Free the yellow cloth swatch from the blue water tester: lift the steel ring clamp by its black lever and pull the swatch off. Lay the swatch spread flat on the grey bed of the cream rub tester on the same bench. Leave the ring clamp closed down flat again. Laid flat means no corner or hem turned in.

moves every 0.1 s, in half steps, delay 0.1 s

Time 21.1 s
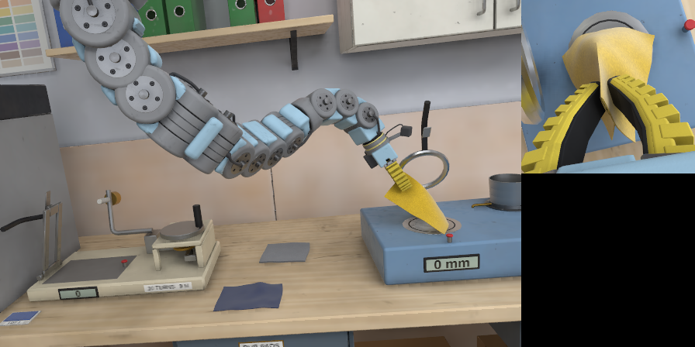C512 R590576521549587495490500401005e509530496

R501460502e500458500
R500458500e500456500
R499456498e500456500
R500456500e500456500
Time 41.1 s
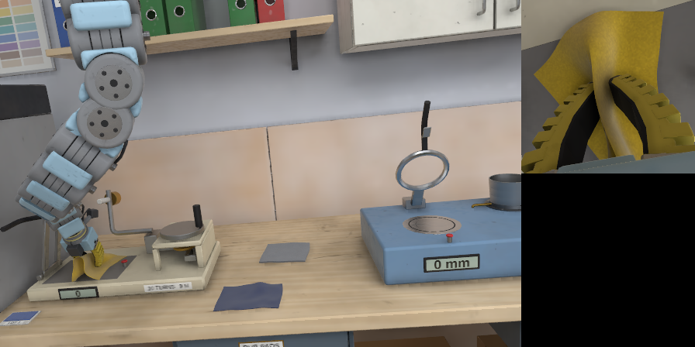C512 R363617537503587550600500494008e385545455

R500512500
R500500500
hold
hold
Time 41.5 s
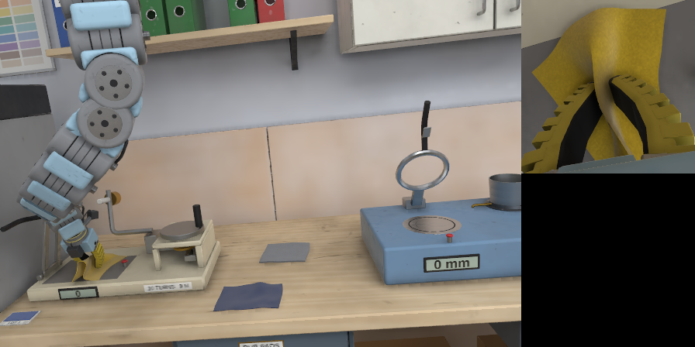C512 R363617537503587550600500494008e385545455

hold
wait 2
R500502500
R500504500500500500515
R499502498
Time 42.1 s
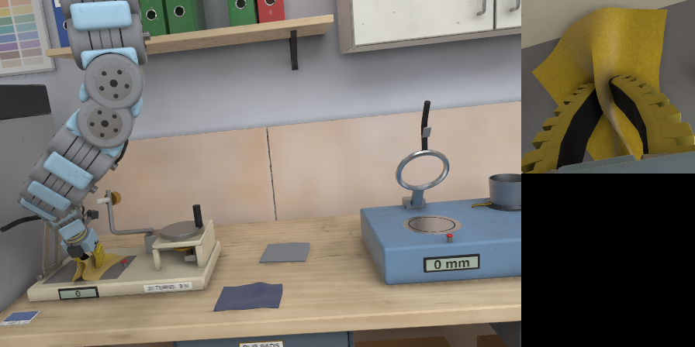C512 R363618537503587550600500494008e385545455

R501502497500500500535
R502504495
R502506495500500500533
R500508496
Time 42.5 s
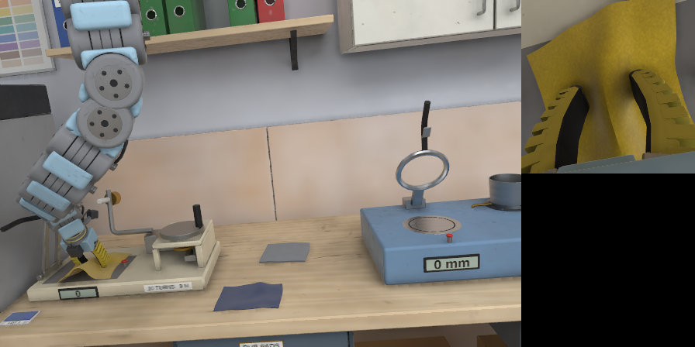C512 R363617537503587550600500494051e385545455

R500510496500500500533
R502512495
R502512495
R500508496
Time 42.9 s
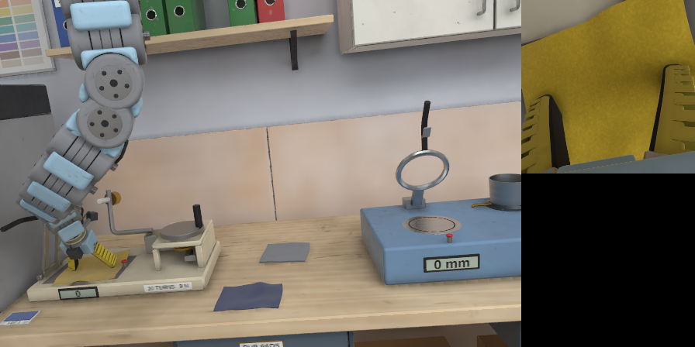C512 R363618536503587550600500494090e385546455

R502506495
R502494495
R500476496
R498448501
